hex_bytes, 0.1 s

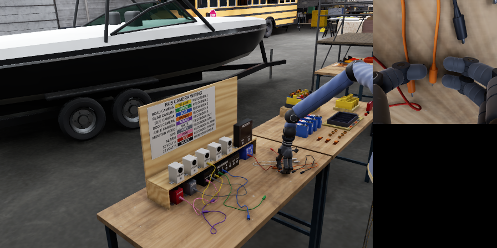R 552 1008 1770, -14 99 -6, 17 -4 -98, 22, tips 0 -23 159, 15 22 160, -15 22 160. Base. Camera 1012, -2 35 94, 100 5 0

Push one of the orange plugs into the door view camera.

800800800800800800D9A800800800800800800800800800800800800
